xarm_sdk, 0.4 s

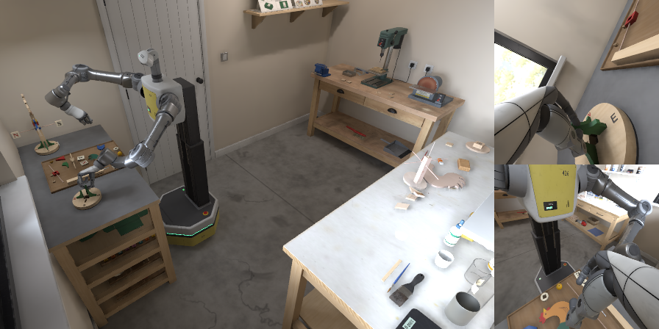R 509 -185 1170, -25 -36 -90, -53 83 -19, 16, tips 16 28 122, 17 74 124, 6 47 80, -11 43 71. L 681 178 935, 40 34 -85, -90 32 -29, 0, tips 17 -36 122, 20 -57 124, 7 -48 68, -11 -46 61. Base. Camera 750 1804 2081, -50 -63 -59, -78 62 0
right.set_servo_cartesian([509.1, -185.5, 1170.4, -168.2, -23.5, -152.4])
right.set_gripper_position(131)
right.move_thumb(16.0, 28.1, 121.8)
right.move_index(17.4, 73.6, 123.6)
right.move_middle(6.4, 47.2, 80.2)
right.move_ring(-10.7, 43.4, 71.1)
left.set_servo_cartesian([681.2, 177.7, 935.1, -161.3, 25.6, -101.5])
left.set_gripper_position(1)
left.move_thumb(17.4, -36.4, 121.8)
left.move_index(19.7, -57.0, 123.7)
left.move_middle(7.3, -48.3, 68.2)
left.move_ring(-10.7, -46.0, 61.0)
base.move(0.0, 0.0, 0.0)

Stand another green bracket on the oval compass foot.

right.set_servo_cartesian([509.3, -185.4, 1170.3, -168.3, -23.5, -152.4])
right.move_thumb(15.7, 28.1, 121.8)
right.move_index(17.3, 73.1, 123.3)
right.move_middle(6.2, 47.5, 79.7)
right.move_ring(-10.7, 43.3, 71.2)
left.set_servo_cartesian([682.1, 177.2, 931.4, -163.2, 26.2, -102.3])
left.set_gripper_position(0)
left.move_thumb(15.4, -41.5, 120.4)
left.move_index(20.6, -51.6, 120.7)
left.move_middle(7.2, -48.4, 68.4)
left.move_ring(-10.7, -46.5, 60.3)
base.move(0.1, 0.0, 0.0)
